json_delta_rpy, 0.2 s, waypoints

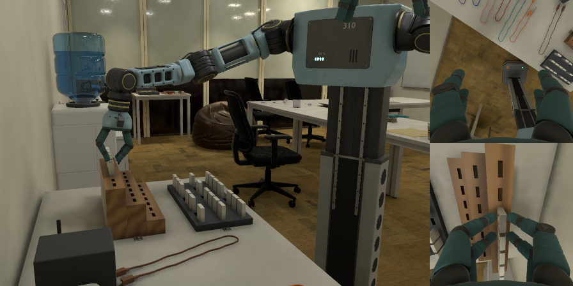R 598 -454 204, 13 -8 -99, 85 -50 15, 16, tips 19 -15 130, 19 17 130, -19 17 131, -19 -16 131. L 503 233 562, 0 0 -100, 0 -100 0, 112, tips 19 66 131, 19 -66 131, -19 -66 131, -19 66 131. Base. Camera 1240 457 468, -76 -62 -20, -64 77 1

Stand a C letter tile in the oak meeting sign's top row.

{"right": {"position": {"x": -15.9, "y": 9.6, "z": 34.0}, "rotation": {"roll": 0.1, "pitch": 0.1, "yaw": 0.0}, "grip": 0.16, "thumb": {"thumb_x": 0.0, "thumb_y": -1.9, "thumb_z": 0.8}, "index": {"index_x": 0.0, "index_y": 0.0, "index_z": 0.9}, "middle": {"middle_x": 0.0, "middle_y": 0.6, "middle_z": 0.0}, "ring": {"ring_x": 0.0, "ring_y": -1.0, "ring_z": 0.0}}, "left": {"position": {"x": -0.1, "y": 0.0, "z": 0.0}, "rotation": {"roll": 0.0, "pitch": -0.1, "yaw": 0.0}}}
